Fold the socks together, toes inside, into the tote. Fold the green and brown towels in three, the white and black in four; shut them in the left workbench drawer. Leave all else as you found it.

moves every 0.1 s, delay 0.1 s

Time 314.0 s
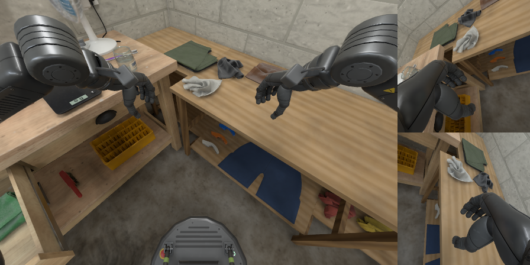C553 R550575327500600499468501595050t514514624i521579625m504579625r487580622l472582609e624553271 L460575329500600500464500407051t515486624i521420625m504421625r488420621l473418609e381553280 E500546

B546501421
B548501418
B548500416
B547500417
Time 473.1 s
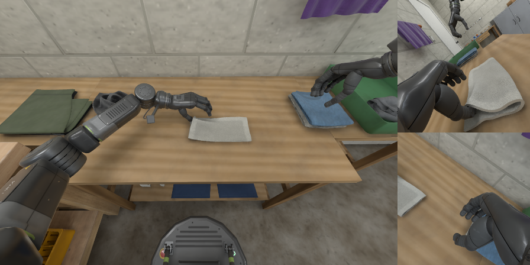C554 R597577339476596486480509598040t515519624i521574625m504575625r487575622l472577609e634548249 L504611350559581502419559498060t515491624i521416625m504416625r487416622l472413609e408587291 E500546

L511492501
L508485503
L504483504
L502486502
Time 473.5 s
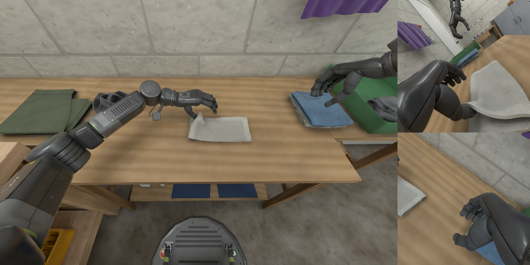C554 R597577338476596486480509598040t515519624i521574625m504575625r487575622l472577609e634548249 L508607351559581501419559498060t515491624i521416625m504416625r487416622l472413609e410585293 E500546

L500491501
hold
hold
hold
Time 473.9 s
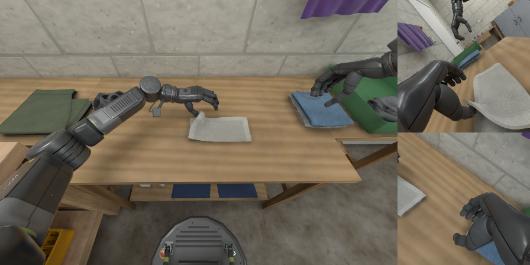C554 R597577338476596486480509598040t515519624i521574625m504575625r487575622l472577609e634548249 L509604352559581501419559498060t515491624i521416625m504416625r487416622l472413609e411583294 E500546

hold
L496501501
L492504503
L488507506
L485507507
L483506507
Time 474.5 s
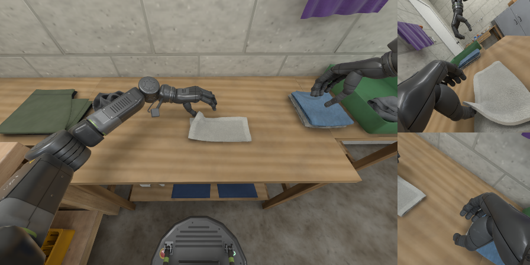C554 R597577338476596486480509598040t515519624i521574625m504575625r487575622l472577609e634548249 L506606353559581501419559498060t515491624i521416625m504416625r487416622l472413609e411584294 E500546

L482504506
L481502506
L481501506
L480500506e496495500
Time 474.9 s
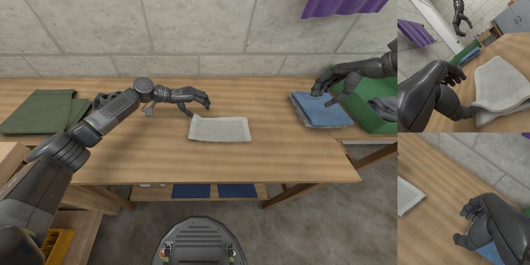C554 R597577338476596486480509598040t515519624i521574625m504575625r487575622l472577609e634548249 L500608356559581501419559498060t515491624i521416625m504416625r487416622l472413609e410585293 E500546

L480500505
L483499504
L488500501
L493499500
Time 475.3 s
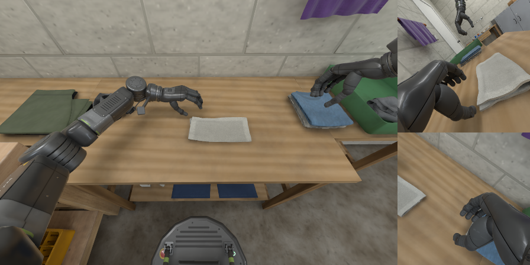C554 R597577339476596486480509598040t515519624i521574625m504575625r487575622l472577609e634548249 L493609358559581502419559498060t515491624i521416625m504416625r487416622l472413609e408584293 E500546

hold
hold
hold
L502485497500501504500t500499500i500501500m500501500l500501500
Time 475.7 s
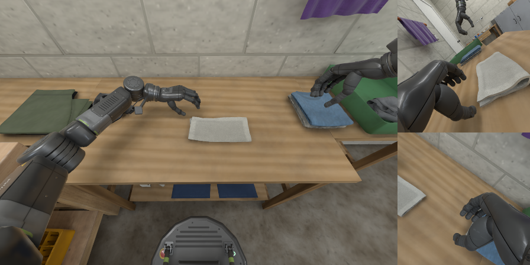C554 R597577339476596486480509598040t515519624i521574625m504575625r487575622l472577609e634548249 L491609359559581502419559498060t515491624i521416625m504416625r487416622l472413609e408584293 E500546

L506472494500501508500
L512461490500500513500
L518465487500500515500e498463513
L528475485500500515500
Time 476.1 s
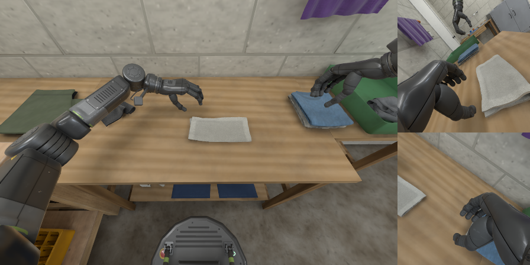C554 R597577339476596486480509598040t515519624i521574625m504575625r487575622l472577609e634548249 L494600356549587501413549498058t515490624i521417625m504416625r487416622l472414609e406577295 E500546

L536489483500500514500
L545497482500500514500
L552498482500500514500e535475520
L556498483500500513500e543473520
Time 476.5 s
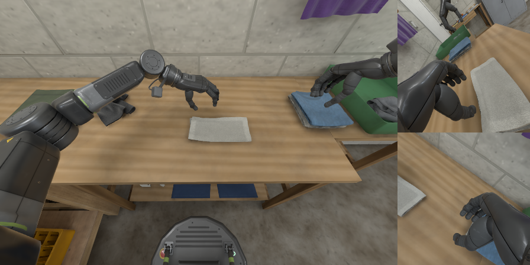C554 R597577339476596486480509598040t515519624i521574625m504575625r487575622l472577609e634548249 L508595350531595501405531498058t515490624i521417625m504416625r487416622l472414609e411566300 E500546

L557499483500500513500
L555500486500500513500
L553503487500500513500
L550510490500500512500
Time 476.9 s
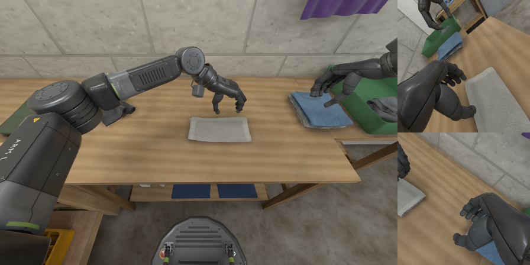C554 R597577339476596486480509598040t515519624i521574625m504575625r487575622l472577609e633548249 L529596345513599500401513498058t515490624i521417625m504416625r487416622l472414609e429557307 E500546

L547516491500500512500e561491502
L538518493500500510500e552494498
L526513496500500507500
L513506498
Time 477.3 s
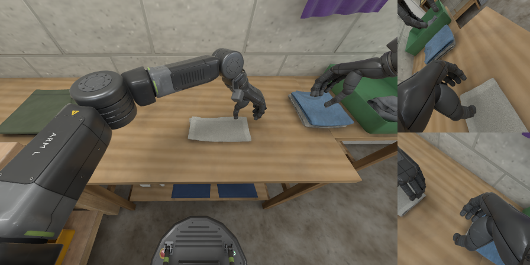C554 R596577338476596486480509598040t515519624i521574625m504575625r487575622l472577609e633548249 L545602341498600500400498498058t515490624i521417625m504416625r487416622l472414609e451552308 E500546

L504501498
hold
hold
hold
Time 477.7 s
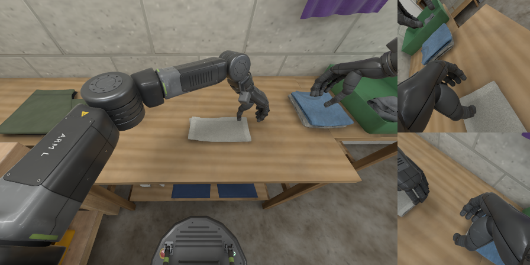C554 R596577339476596486480509598040t515519624i521574625m504575625r487575622l472577609e633548249 L548603341496600500400496498058t515490624i521417625m504416625r487416622l472414609e456553308 E500546

L500504500501500500500t500499500i500501500m500501500r500501500l500501500
L500509502501500501500
L501516504
L501520505500499502500
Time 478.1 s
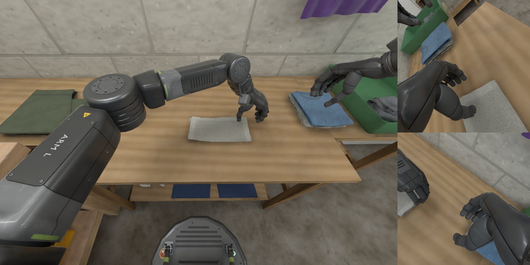C554 R596577339476596486480509598040t515519624i521574625m504575625r487575622l472577609e633548249 L548606342496600501400496498057t515489624i521417625m504417625r487416622l472415609e457553308 E500546

L501523506
L501522506500499502500
L501517504
L500512502
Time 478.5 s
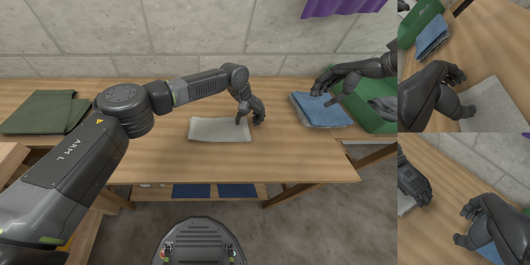C554 R596577339476596486480509598040t515519624i521574625m504575625r487575622l472577609e633548249 L549614344493600500400493497057t515489624i521418625m504417625r487416622l472415609e461558307 E500546

L500505501
hold
hold
hold
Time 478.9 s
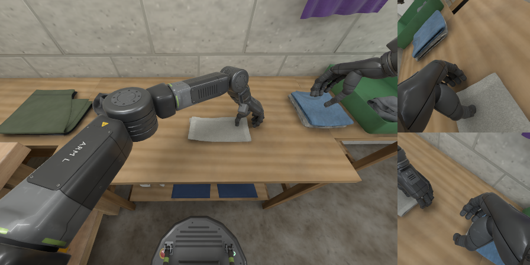C554 R596577339476596486480509598040t515519624i521574625m504575625r487575622l472577609e633548249 L549617345493600500400493497057t515489624i521418625m504417625r487416622l472415609e462560306 E500546

hold
hold
hold
L498498499
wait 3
L499499499
L499500499
hold
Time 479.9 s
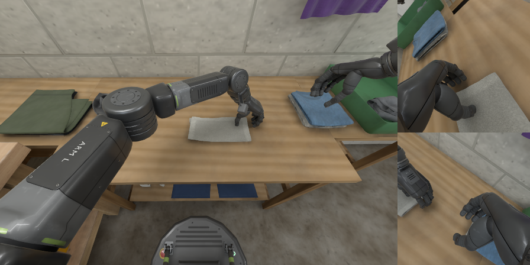C554 R596577339476596486480509598040t515519624i521574625m504575625r487575622l472577609e633548249 L549617345493600500400493497057t515489624i521418625m504417625r487416622l472415609e462560306 E500546

L499501499
L499501499
L499501499
L499501499
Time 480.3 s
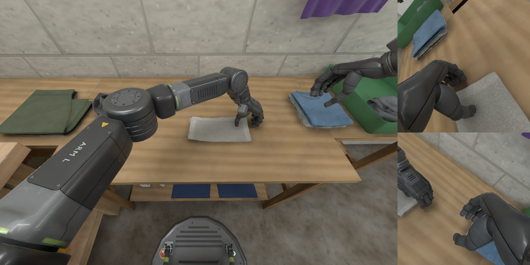C554 R596577339476596486480509598040t515519624i521574625m504575625r487575622l472577609e633548249 L549618345493600500400493497057t515489624i521418625m504417625r487416622l472415609e462560306 E500546

hold
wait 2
L498499499t500495500i500505500m500505500r500505500l500504500
hold
L497499499t500495500i500505500m500505500r500505500
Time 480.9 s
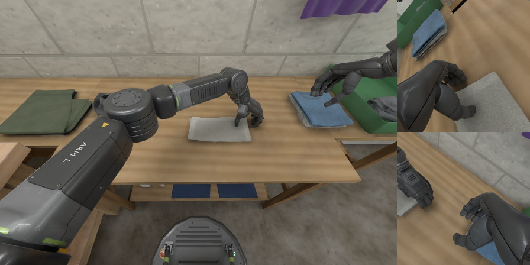C554 R596577339476596486480509598040t515519624i521574625m504575625r487575622l472577609e633548249 L549618345493600500400493497056t515489624i521418625m504418625r487417622l472416610e462561306 E500546

L496499499500500501500t500495500i500505500m500505500r500505500l500503500
L496499499i500505500m500505500r500505500l500504500
L496499499t500496500i500505500m500505500r500505500
L497499499t500496500i500505500m500505500r500506500l500504500
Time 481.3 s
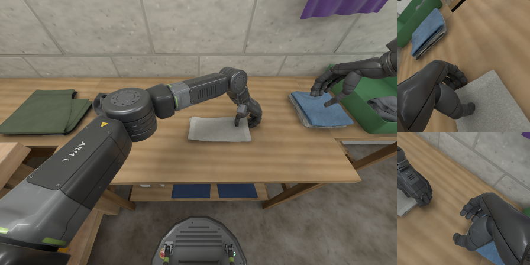C554 R596577339476596486480509598040t515519624i521574625m504575625r487575622l472577609e633548249 L548618345492600500400492497044t515484624i521425625m504425625r487424622l472421610e462560306 E500546

L496499499500500501500t500496500i500505500m500505500r500506500l500504500
Lt500496500i500505500m500505500r500506500l500504500
L497500498500500502500t500496500i500505500m500505500r500506500l500504500
L497500498500500502500t500496500i500505500m500505500r500506500l500504500
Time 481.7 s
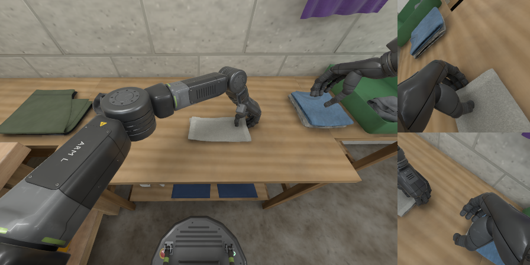C554 R596577339476596486480509598040t515519624i521574625m504575625r487575622l472577609e633548249 L547618345491600500400491497034t515480624i521431625m504431625r488431622l472426610e461560306 E500546

L497500499500500502500t500496500i500505500m500505500r500506500l500504500
L496500499500500502500t500495500i500505500m500505500r500506500l500505500
L496500499500500502500t500495500i500505500m500505500r500506500l500505500
L496500499500500503500t500495500i500505500m500505500r500506499l500506500
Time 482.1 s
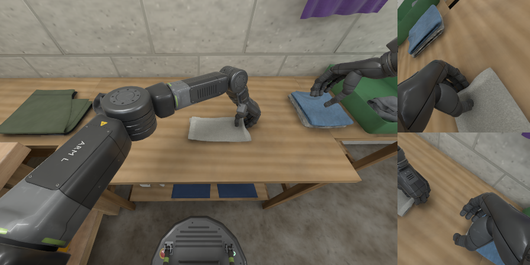C554 R596577339476596486480509598040t515519624i521574625m504575625r487575622l472577609e633548249 L546618345488599500401488497024t515476624i521437625m504437625r487438622l472431610e462560306 E500546

L497500499500500503500t500495500i500505500m500505500r500506499l500506500
L497500499500500503500t500495500i500506500m500505500r500506500l500506500
L496500499500500504500t500494500i500506500m500505500r500505500l500506500
L496500499500500504500t500494500i500506500m500505500r500505500l500506500
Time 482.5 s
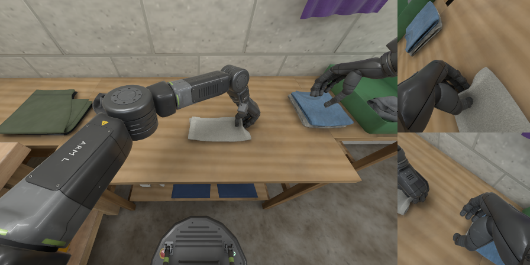C554 R596577339476596486480509598040t515519624i521574625m504575625r487575622l472577609e633548249 L545618345484599500401484497014t515472625i521443626m504443625r487446622l472438610e463559306 E500546

L496500499500500504500t500493500i500507499m500506500r500506500l501506500
L496501499500500504500t500492499i500508498m500506499l501506500
L496501499500500504500t500496499i500508498m500507499l500506500
L496500499500500505500t501489497i499506498m500503498l500505499
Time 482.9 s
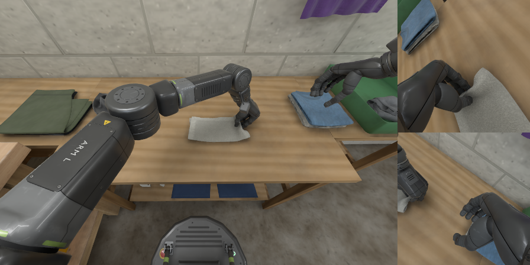C554 R596577339476596486480509598040t515519624i521574625m504575625r487575622l472577609e633548249 L544618345479598500402479497008t515470626i522446626m504448626r487452622l472446610e465558306 E500546

L496500499500500505500t502477493i498512496m501505497
L497500499500500505500t503466487i498516493m501507495
L497500500500500505500t504464486i498517493m501508496
L497500500500500504500
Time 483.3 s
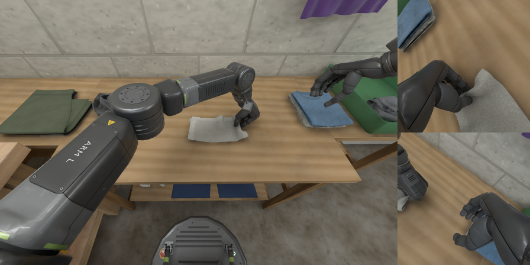C554 R596577339476596486480509598040t515519624i521574625m504575625r487575622l472577609e633548249 L543618345473596499404473497005t514469625i520449626m504449625r487453622l472451609e468557305 E500546

hold
L498500499501500501500t504466486i499518492m500509496
Lm500510495
hold
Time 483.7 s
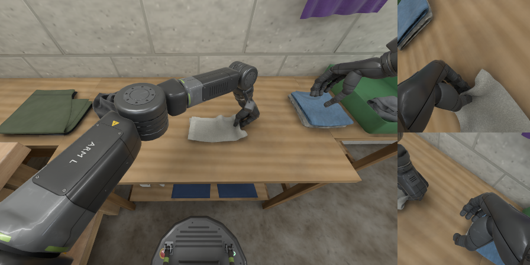C554 R596577339476596486480509598040t515519624i521574625m504575625r487575622l472577609e633548249 L542618345469595499405469497004t514467625i521449626m504449626r487453622l472451609e470556304 E500546

Li499519492
hold
hold
Lt504466486
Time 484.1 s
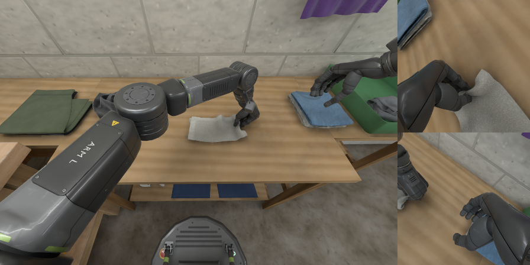C554 R596577339476596486480509598040t515519624i521574625m504575625r487575622l472577609e633548249 L542618345469595500405469497003t514467625i522449626m503450626r487453622l472451609e470556304 E500546

hold
L499498499
L499494499500500499500m501510495
L498490498499500497500
L497484498499500495500
L495479499499500494500t504466485i497519491
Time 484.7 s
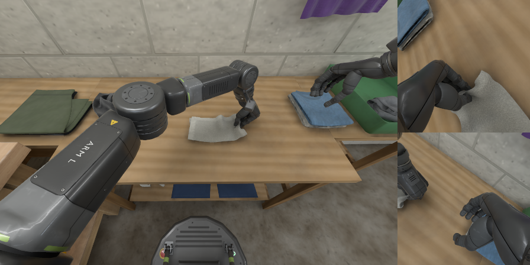C554 R596577339476596486480509598040t515519624i521574625m504575625r487575622l472577609e633548249 L542617345469595500405469497002t515466625i522449626m502451625r487453622l472451609e469556304 E500546

L494477499500501494500
L493477499500500494500
L491478499500500493500
L490478499500500491500
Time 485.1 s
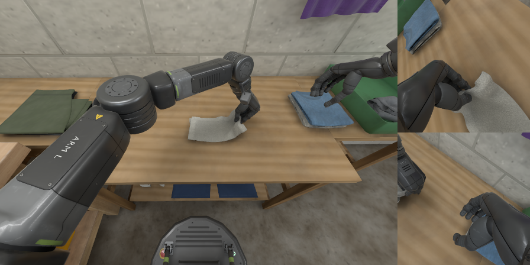C554 R596577339476596486480509598040t515519624i521574625m504575625r487575622l472577609e633548249 L540609345477597499403477498001t515466625i522448626m502451625r487453622l472451609e462553307 E500546

L487479499500500490500
L486480498500500491500e472496504
L487484498500500493500t504467486
L491488499500500495500
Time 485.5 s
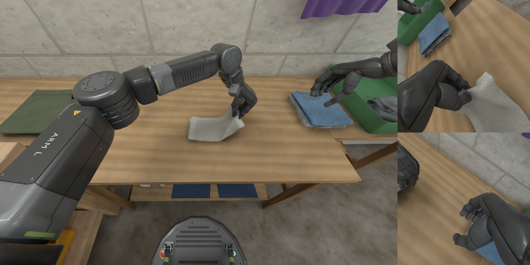C554 R596577338476596486480509598040t515519624i521574625m504575625r487575622l472577609e633548249 L537601345488599499401488498001t515465625i522447626m502451626r487453622l472451609e451552308 E500546

L495493499500500497500
hold
hold
hold
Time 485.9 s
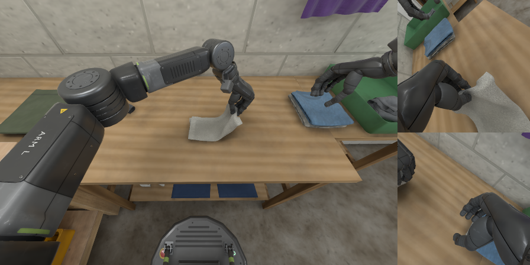C554 R596576338476596486480509598040t515519624i521574625m504575625r487575622l472577609e633548249 L535598345493600500400493498001t515465625i522447626m502450626r487453622l472451609e446551309 E500546

hold
L495497499500500497500
L490495499500500494500
L483493499500499490500
L479492498501500488500
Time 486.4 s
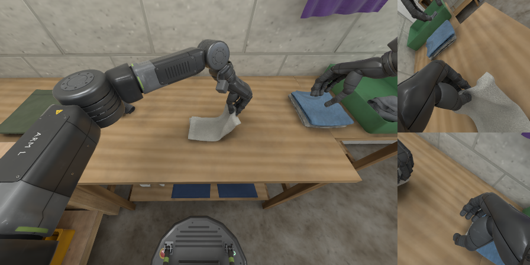C554 R596577338476596486480509598040t515519624i521574625m504575625r487575622l472577609e633548249 L533598345498600500400498498001t514465625i522447626m502450626r487453622l472451609e443552309 E500546

L477493498501500487500
L477495498501500487500
L477498499500499488500
L477500499500500488500e469517491
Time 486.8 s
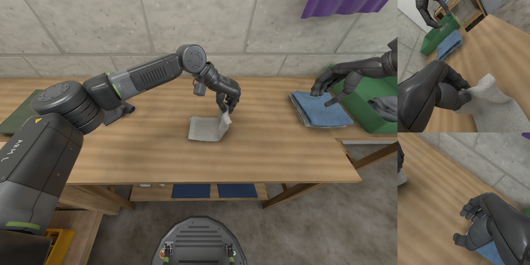C554 R596576338476596486480509598040t515519624i521574625m504575625r487575622l472577609e634548249 L525595345514599501401514497001t514464625i522447626m501450626r487453622l472451609e430557307 E500546

L477503499500500488500e471518489
L476506499500500488500
L476508499500500488500
L476509498500500488500
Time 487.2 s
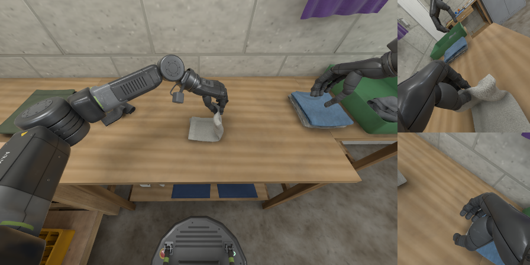C554 R597577339476596486480509598040t515519624i521574625m504575625r487575622l472577609e634548249 L517597345530595501405530497001t514464625i522447627m501450626r487453622l472451609e418565303 E500546

L478511499500500489500
L480511499500500489500
L481513499500500489500
L481514499500500489500
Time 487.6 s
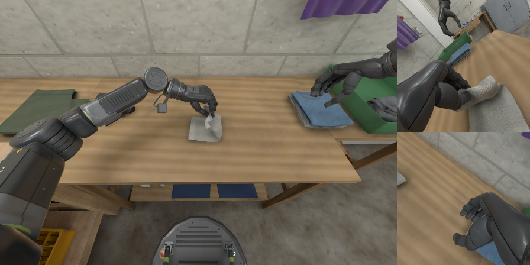C554 R597577339476596486480509598040t515519624i521574625m504575625r487575622l472577609e634548249 L510601345544590501410544497000t514463625i522447627m501449626r487453622l472451609e409575297 E500546

L483516499501500489500
L484517499501500490500
L487516499500500491500
L491511499500500494500
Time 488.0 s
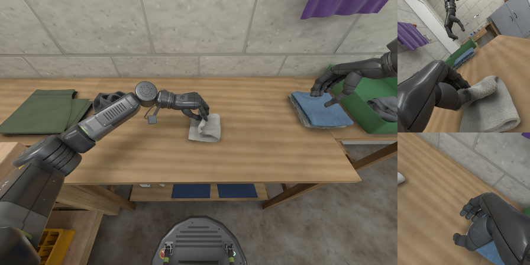C554 R597577339476596486480509598040t515519624i521574625m504575625r487575622l472577609e634548249 L504608345556583502417556498000t514463625i522447627m501449626r487453622l472451609e405585291 E500546

L495506499
L498501499500500499500e499499500
hold
hold
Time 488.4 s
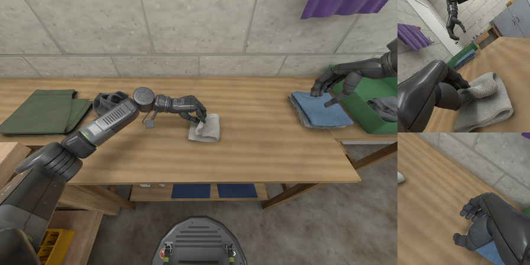C554 R597577339476596486480509598040t515519624i521574625m504575625r487575622l472577609e634548249 L503610345559581501419559498000t514463625i522447627m501449627r487453622l472451609e405589288 E500546

hold
L497499499t504473488i497518492m503508495r500498500l499498501
L496499499t503490495i499503498m502498498r500492500l498491502
L495499499t501509499i498487499m501484500r499482500l499481501
L495498499t500515500i496480500m501484500r500481500l500479500
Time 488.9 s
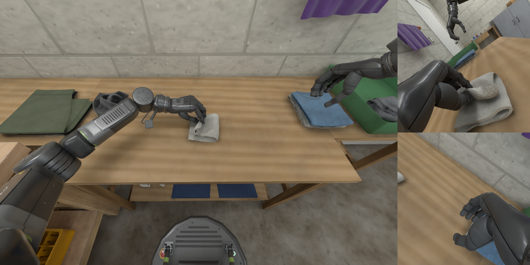C554 R597577339476596486480509598040t515519624i521574625m504575625r487575622l472577609e634548249 L502610345559581501419559497002t514463624i525447626m502446626r487448622l471446610e404588288 E500546

L495499499t501518501i497482499m502485499
L495499499i498488499m502490499r501490500l501492499
L495499499t500504500i499496499m501495499r500494500l501496499
L495499500
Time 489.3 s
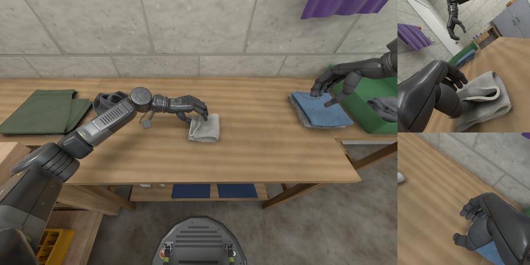C554 R597577339476596486480509598040t515519624i521574625m504575625r487575622l472577609e634548249 L501610345559581501419559497038t515480625i521427625m504429625r487430622l472427609e403588288 E500546

L495499499501501500500t500498500i501501501
L495499499
L495499499
L495499499i500501500
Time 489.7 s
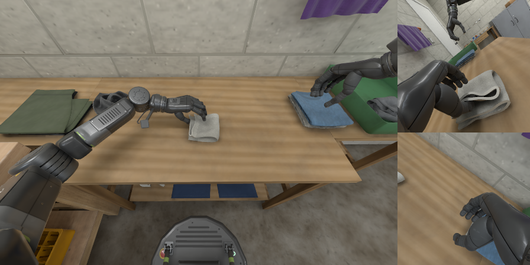C554 R597577339476596486480509598040t515519624i521574625m504575625r487575622l472577609e634548249 L499610345559581502419559499036t515479624i521427626m504428625r487427622l472425609e403588287 E500546

hold
hold
hold
L494499499500500501500
L489498499
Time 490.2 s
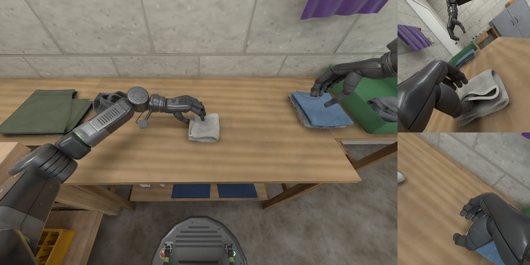C554 R597577339476596486480509598040t515519624i521574625m504575625r487575622l472577609e634548249 L498610345559581502419559499036t515479624i521428626m504428625r487427622l472425609e402588287 E500546

L482496499500499502500
L480495499
L479493499499499503500
L481492498499500504500
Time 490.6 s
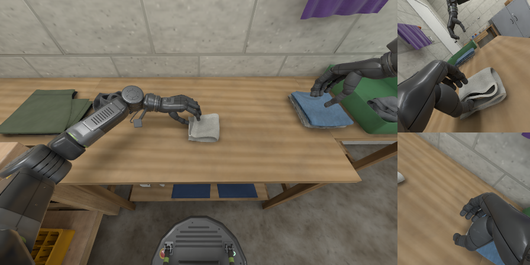C554 R597577339476596486480509598040t515519624i521574625m504575625r487575622l472577609e634548249 L493609345557582502418557498036t515479624i521428626m504428625r487427622l472425609e399587285 E500546

L483490498499499506500
L485488498500497508500e487480501
L486484499499496510500
L487481499499496510500
